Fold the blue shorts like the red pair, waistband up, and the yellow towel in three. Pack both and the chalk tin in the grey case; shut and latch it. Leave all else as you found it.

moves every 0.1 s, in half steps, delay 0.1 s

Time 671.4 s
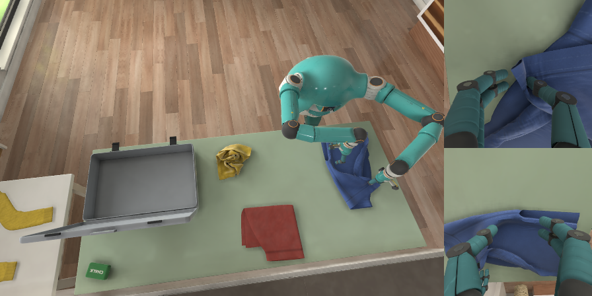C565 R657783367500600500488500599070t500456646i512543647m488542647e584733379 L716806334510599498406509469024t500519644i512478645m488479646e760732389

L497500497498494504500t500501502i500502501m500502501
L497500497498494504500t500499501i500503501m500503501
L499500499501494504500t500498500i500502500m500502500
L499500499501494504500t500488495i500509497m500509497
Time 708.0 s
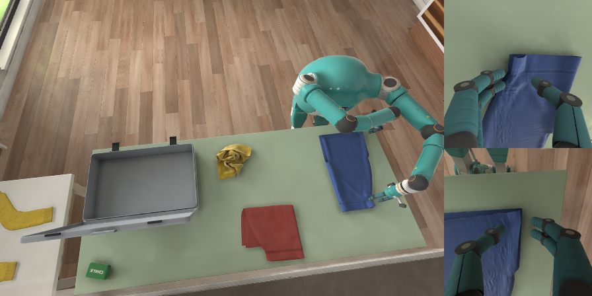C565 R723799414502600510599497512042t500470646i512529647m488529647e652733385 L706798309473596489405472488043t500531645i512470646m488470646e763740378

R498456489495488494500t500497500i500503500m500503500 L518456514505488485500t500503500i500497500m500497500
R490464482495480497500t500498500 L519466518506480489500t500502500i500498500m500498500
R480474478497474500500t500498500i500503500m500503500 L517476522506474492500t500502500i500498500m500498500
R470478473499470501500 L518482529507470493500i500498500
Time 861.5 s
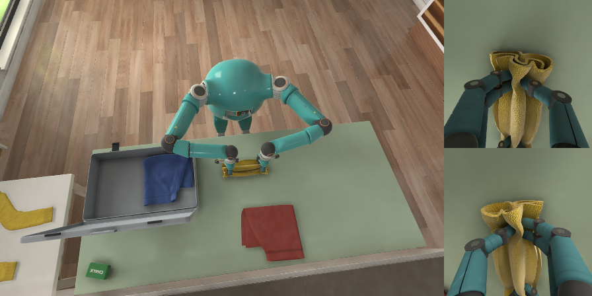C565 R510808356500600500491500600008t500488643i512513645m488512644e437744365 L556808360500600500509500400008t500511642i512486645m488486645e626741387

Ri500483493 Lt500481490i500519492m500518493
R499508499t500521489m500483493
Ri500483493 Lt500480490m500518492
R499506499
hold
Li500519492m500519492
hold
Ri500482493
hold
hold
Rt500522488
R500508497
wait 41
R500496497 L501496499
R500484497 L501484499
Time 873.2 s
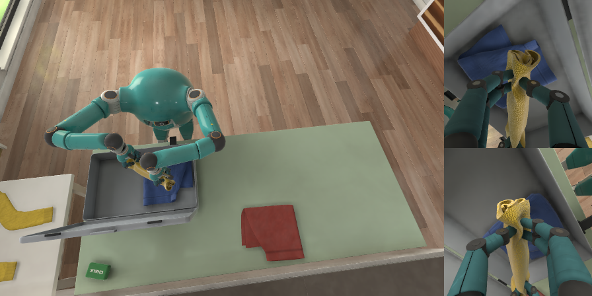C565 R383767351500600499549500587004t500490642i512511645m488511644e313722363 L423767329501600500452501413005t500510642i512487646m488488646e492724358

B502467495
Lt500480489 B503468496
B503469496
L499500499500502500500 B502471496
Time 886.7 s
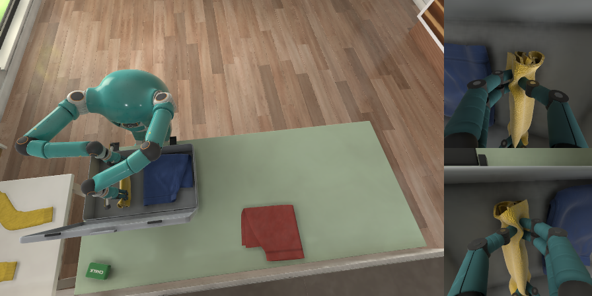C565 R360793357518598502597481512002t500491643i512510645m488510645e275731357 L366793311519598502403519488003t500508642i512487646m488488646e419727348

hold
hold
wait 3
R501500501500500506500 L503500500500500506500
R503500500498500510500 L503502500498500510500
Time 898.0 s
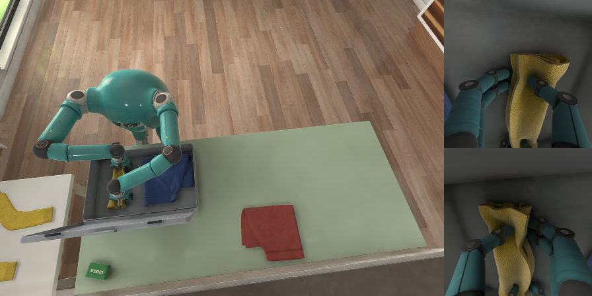C565 R354807357474597496596526512017t500484642i512518645m488518645e298729351 L361807311475597497404474488032t500526646i512477646m488477646e441737348

R492506500t500493504i500503502m500503502 L493508498t500498500i500502500m500502501
R490506498t500499501i500498500m500497500 L490508498t500491497i500504499m500503499
R489504499t500506499i500492498m500491498 L490506498t500485495i500509498m500508498
R489506499t500513495i500486495m500486495 L492506497t500479492i500514496m500514496
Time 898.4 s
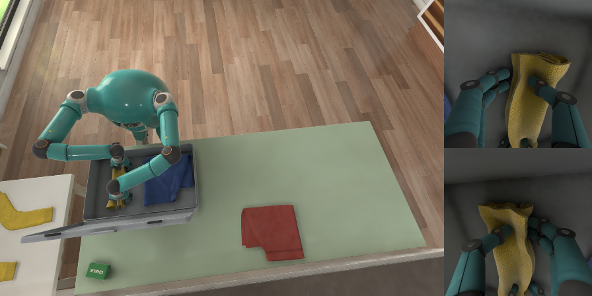C565 R353807357474597496596526512021t500483644i512521646m488520647e297729352 L360807311475597497404475488027t500523646i512480646m488479646e440737347

R492504500t500517493i500483494m500483494 L496502498t500482493i500512496m500513496
R492504500t500517492i500483494m500483493 L497502500t500477489i500517493m500518493
Rt500517492i500485495m500484494 L494504500i500515494m500515494
R492504497t500517492i500484495m500484494 L493504498t500484493
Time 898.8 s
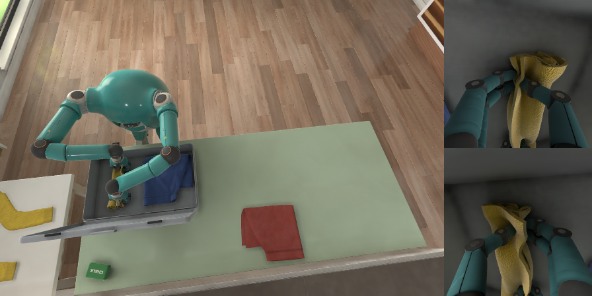C565 R352807357474597497596526512007t500489642i512513644m488513644e296729352 L359807311475597497404475488002t500508641i512489643m488490643e439737347

R490504498t500518491i500484494m500484494 L495506497t500484492m500513495
R493506498t500518490i500483493m500483493 Lt500483491i500515494m500514495
Rt500519490m500482493 Li500516494
R493506498
Ri500483493
Lt500483491m500515494
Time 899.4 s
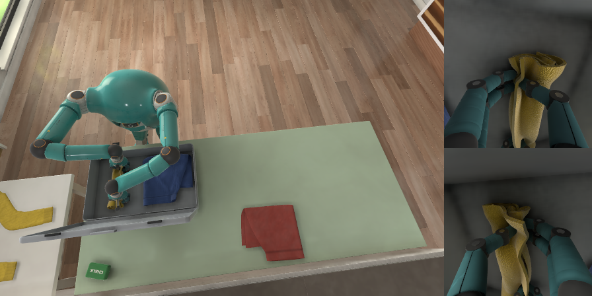C565 R352807357475597497596525512005t500490642i512513645m488512645e295729352 L358807311475597497404475488001t500508641i512489644m488490643e438737347

Ri500482493 Li500516493
hold
Rm500482492 L496506498
hold
hold
Lt500482490
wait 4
R496500498 L497500500
R496492498501502499500 L497492500501500499500
R499484499502502496500 L499484499502500496500
R500476500500500494500t500520489 L501474499500500494500
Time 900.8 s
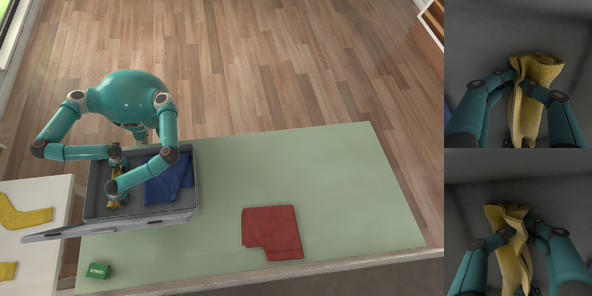C565 R351805356476597497596525512005t500490642i512512645m488512645e294729352 L358806311476597498404476488001t500508641i512489644m488490644e438737347

R503468500500500494500m500482492 L503466500500498494500i500517493
R503464500502500493500 L500464500502498493500
R499464499500500492500 L497464500502500490500
R496464498502500490500i500482492 L496464498501500489500m500515493
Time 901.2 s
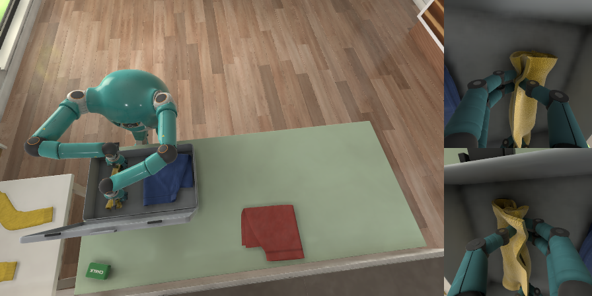C565 R352798356481598498597519512005t500490642i512512645m488512645e291726353 L359799311481598498403481487001t500508642i512490645m488491644e436733347

R494464500502500490500 L493464498501500489500t500481490
R494466500502500490500 L493466498502500490500
R493466498501500489500 L493466498502500490500
R490466498501500489500e468480518 L490466498501500489500i500518492m500516493
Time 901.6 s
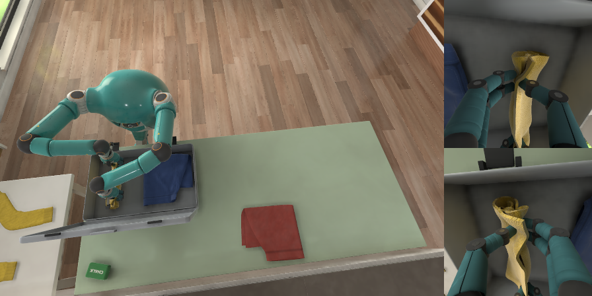C565 R351791356488599499599512512005t500490642i512512645m488512645e285723356 L358791311489599499401489487001t500507642i512489645m488490644e430729347

R486468499502500490500e471482518 L486466499500500492500
R483470499502500493500e466490516 L482468500500500492500
R479472497502500493500 L479472497500500492500t500481489
R473474497500500492500 L475476496500500492500m500517492
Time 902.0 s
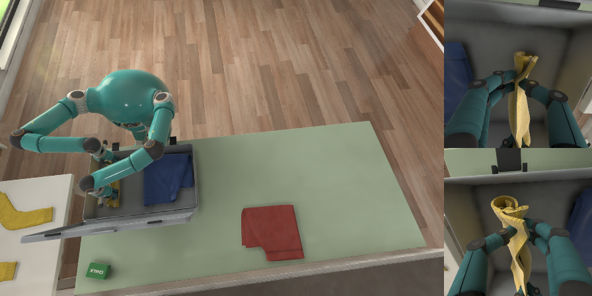C565 R348784356495600500599505512005t500490642i512512645m488512645e277720359 L354784311496600500401496487000t500507642i512489645m488490644e423725348

R470480497500500494500 L470482497502500493500
R468486497502500496500 L468486497
R469490495 L469490495
R473494497 L472494496
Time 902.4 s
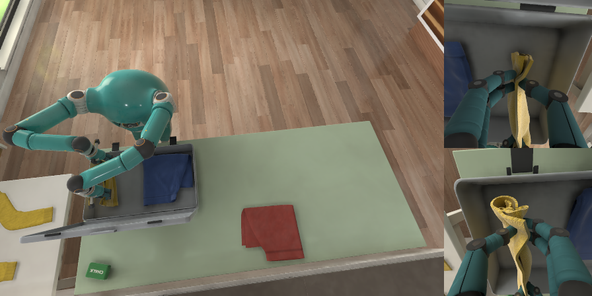C565 R341780355500600501599500512004t500491642i512512645m488512645e269720364 L348780310500600501401500488000t500507642i512489645m488491644e413723349

R479498497 L478498496
R483500499 L485498498
R490500498 L492500500
hold
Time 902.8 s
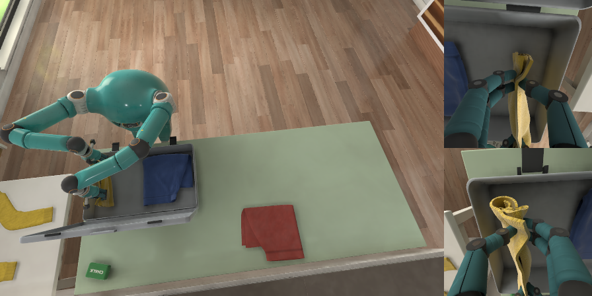C565 R337779354500600501599500512004t500491642i512512645m488512645e264720367 L344779309500600501401500487000t500507642i512489645m488491645e407724350

hold
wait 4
R501504501499500501500 L500504500499500501500
R501512501498500504500 L501510499498500504500
R501518501498500507500 L501518499500500506500
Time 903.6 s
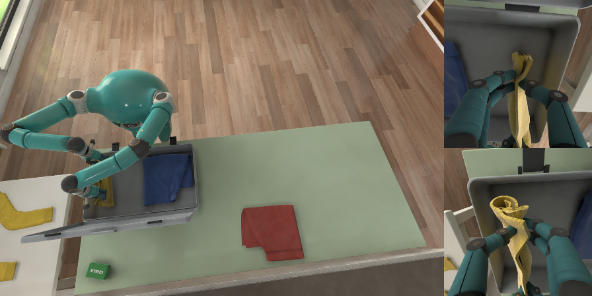C565 R337780354499600500599501512004t500491642i512512645m488512645e264720367 L343780309499600500401499487000t500507642i512489645m488491644e407724350

R503522500498500507500 L503522497498500507500
R504524502500500508500 L504524499498500510500
R508526503498500510500 L507526502499500511500
R514526504497498511500 L513526502499500511500
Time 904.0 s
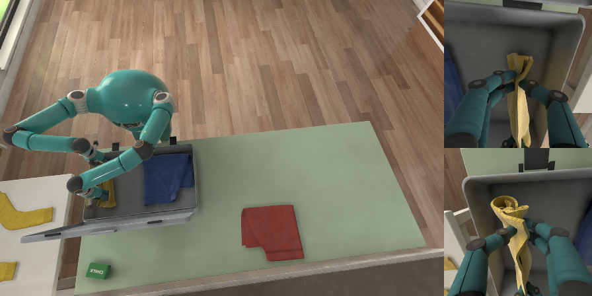C565 R337784355494600499599507512005t500490642i512512645m488512645e267721364 L344784309494600499401494488000t500508642i512490645m488491644e412726348

R517524501498500510500e537500481 L517524501498500510500
R518522502499500511500e541500480 L518522502498500510500
R518522502499500511500m500481491e542500481 L518522502498500510500
R520520501500500508500t500520489 L521522503498500510500t500480489e541506498
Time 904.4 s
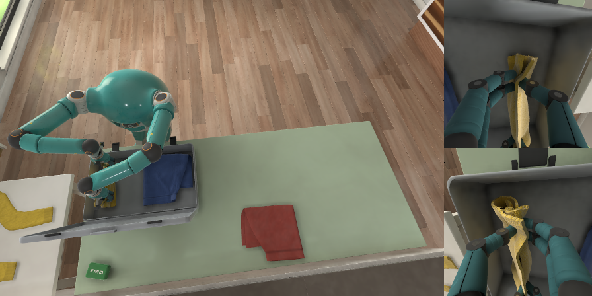C565 R340789355485599498598515512005t500490642i512512645m488512645e275722360 L347789309486599498402486488000t500508642i512490645m488491644e421729347

R521520503500500508500 L523520501500500508500
R522518504500500508500 L523518501500500508500
R524518503498500507500 L524518503500500508500
R524518503498500507500 L524518503500500508500i500519491
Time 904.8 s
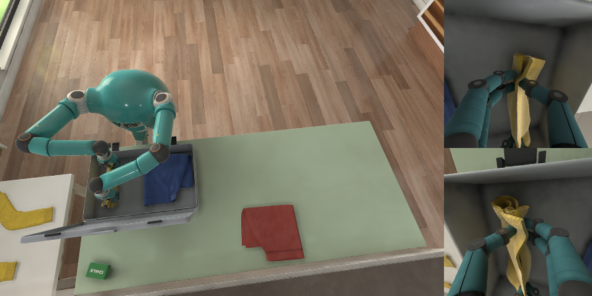C565 R345794356479598497597521512005t500490642i512512645m488511645e284723356 L351794310479598497403479488000t500508642i512490645m488491644e429731347

R524516503500500508500 L522516504500500508500
R524516503498500510500 L524518503500500508500
R524516503497500508500t500521489 L525516501500502508500
R525516504500500508500 L527514503500502508500
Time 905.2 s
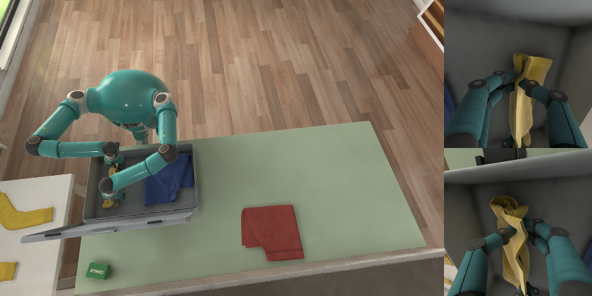C565 R350797356473596496595528512005t500490643i512511645m488511645e293725353 L356797310473596496405473488000t500508642i512490645m488491644e438733348

R527514503500500508500 L525512504500500508500
R527512503500500508500 L525514504500500508500
R525512504500500508500i500482492 L527514503500500508500
R525512504498500507500m500481491 L527512503500500508500
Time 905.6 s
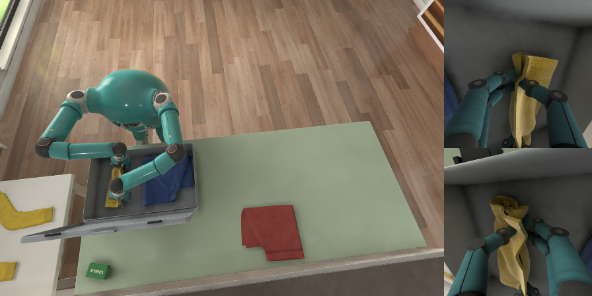C565 R355801357467594496593534511005t500490643i512511645m488511645e303726352 L362801311467594496406467488000t500508643i512490645m488491644e447736349

R527512503498500507500 L527512506500500508500
R527510503498500507500 L525510504498500507500
R528510504498500507500t500522488 L528510502498500507500
R525508504498500507500i500482492e541502504 L527508503500500506500
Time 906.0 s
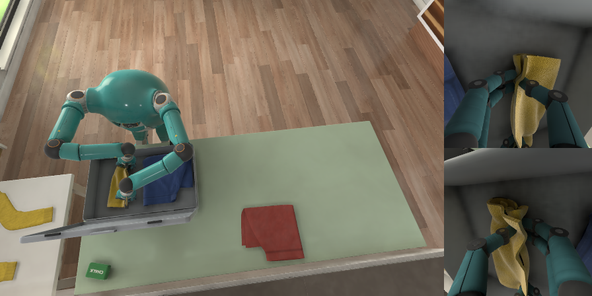C565 R361803357461592495591539511004t500490643i512511645m488511645e313728351 L368803312461592495409461489000t500508643i512490645m488491644e455738352

R522508504500500506500e537500505 L522508504500500506500
R518506502 L517506501
R514504501500500503500 L514506501500500503500
hold
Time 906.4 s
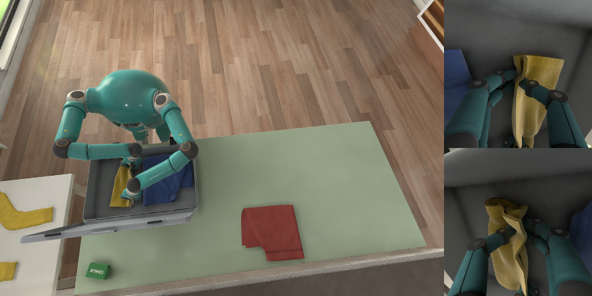C565 R366805358458590494590543511004t500490643i512511645m488511645e320729352 L373805312458590494410457489000t500508643i512490645m488491644e460740354

hold
hold
L500500500
hold
R500500500501500499500t500516492i500487494m500486494
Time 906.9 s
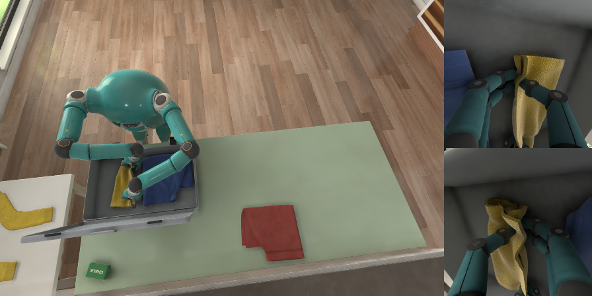C565 R367805358457590494589544510004t500490643i512511645m488511645e322729352 L373805313457590494411457489000t500508643i512490645m488491644e461740355

R500500500502500496500t500503499i500498499m500497499
R500500500500498494500t500494502i500505501m500505501
R500500500500498494500t500491502i500507501m500507501
R500500500502500493500t500490502i500508501m500508501
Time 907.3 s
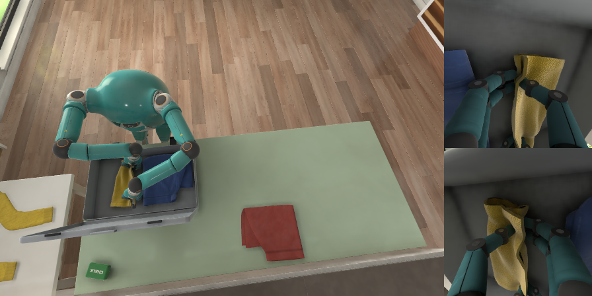C565 R367805358460591494591541512011t500486644i512514646m488514646e320729352 L373805313457590494411457489000t500508643i512490645m488491644e461740355

R500498500502500493500t500491501m500506500
R500498500500500494500t500491501m500504500
R500498500500500494500t500491500i500503500m500504500
R500500500502500493500t500493500i500503500
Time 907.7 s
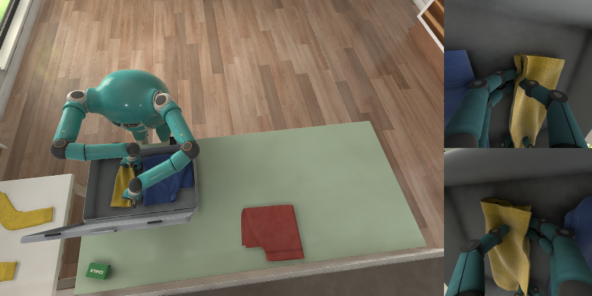C565 R367805358464593495592536512028t500476646i512521647m488521647e317729352 L373805313457590494411457489000t500508643i512490645m488491644e461740355

R500500500502500493500i500505500m500504500
R499498499502500493500t500500499
R499498499500500494500t500499500i500505500m500505500
R500500500500500494500t500499500
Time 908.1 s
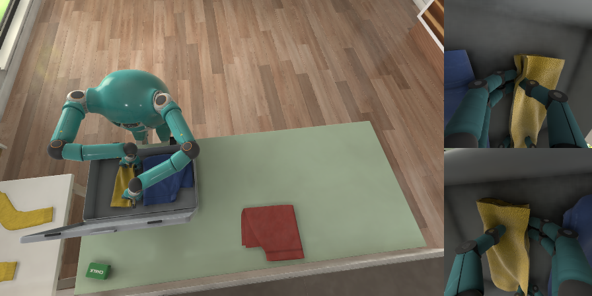C565 R367804358469595496594531512037t500471645i512525647m488525647e314730351 L373805312457590494411457489000t500508643i512490645m488491644e461740355

R500500500502500493500t500499500
hold
hold
hold
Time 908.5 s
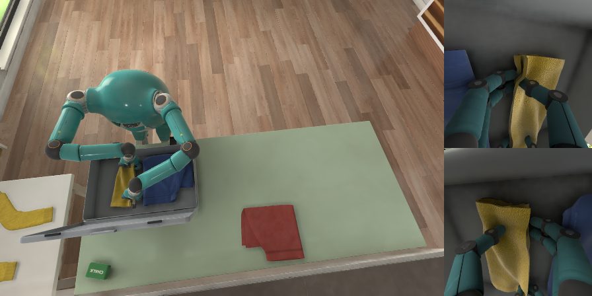C565 R367804358472596497595528512040t500471645i512528647m488528647e311730351 L373805312457590494411457489000t500508643i512490645m488491644e461740355

R501500501498500504500
R501502501498502510500
R501502501498502513500
R503502500498500513500
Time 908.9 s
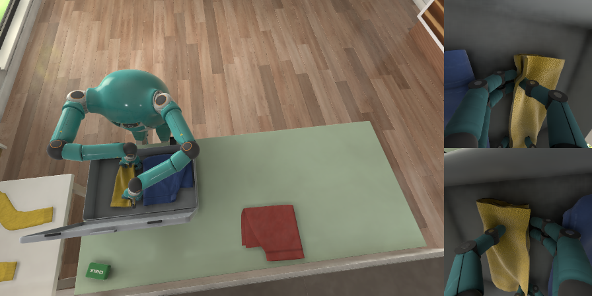C565 R367804358468595496594532511040t500471645i512528647m488528647e314730351 L373805313457590494411457489000t500508643i512490645m488491644e461740355

R501502501497500511500
R500502500497500511500i500499500m500499500
R497502500498500513500t500501500
R496500501499500511500t500499500
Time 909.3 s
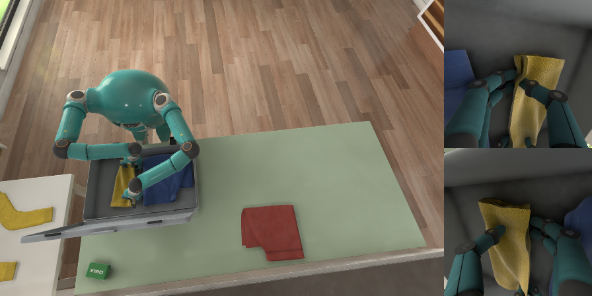C565 R367805358459591494591541511040t500471645i512528647m488528647e319730352 L373805313457590494411457489000t500508643i512490645m488491644e461740355

R494498500498500513500t500503499i500497499m500497499
R493498498498500513500t500507499i500495499m500494499
R493500498498500513500t500509498i500493498m500493498
R493500498499500511500t500508499i500494499m500493499e521496505
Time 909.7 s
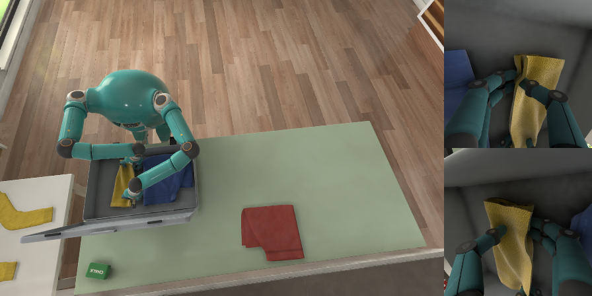C565 R365804358451587493586549510033t500475644i512525646m488524646e324730353 L373805313457590494411457489000t500508643i512490645m488491644e461740355

R493498501501500513500
R494498500499500511500t500502500i500497500e521488508
R497502500498500507500t500500501
R503502500t500501500i500498500m500498500
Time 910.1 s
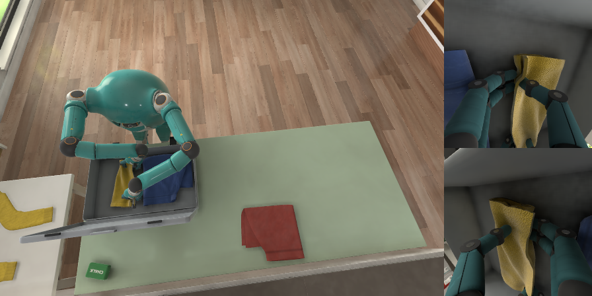C565 R364804358444582493582557510022t500481644i512520645m488519645e328728354 L373805313457590494411457489000t500508643i512490645m488491644e461740355

hold
R503502500t500503500i500497500m500497500
R503502500t500507498i500494499m500494499
R506502500t500512496i500490497m500490497
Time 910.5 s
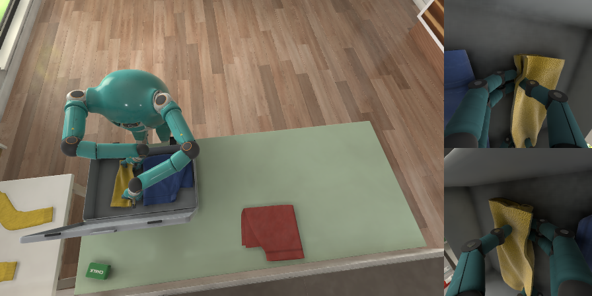C565 R364805358443582493582557510018t500482644i512517645m488517645e329728354 L373805313457590494411457489000t500508643i512490645m488491644e461740355

Rt500515494i500487496m500487496
R504502502t500514494i500488496m500488496
R504504502t500512495
Rt500514494i500489497m500488496
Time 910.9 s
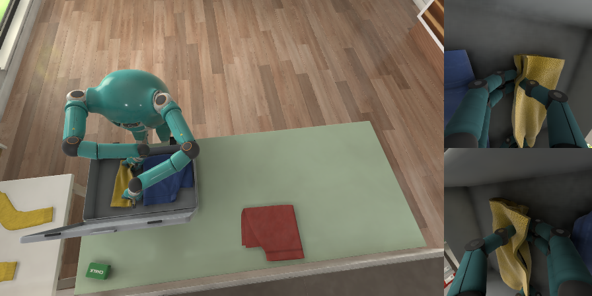C565 R365805358443582493582557510005t500489642i512510644m488511644e330729355 L373805312457590494411457489000t500508643i512490645m488491644e461740355

R503502500t500516493i500488496m500487495
R503502500t500518491i500486494m500485494
Rt500519491i500485494m500485494
Rt500518491i500486494
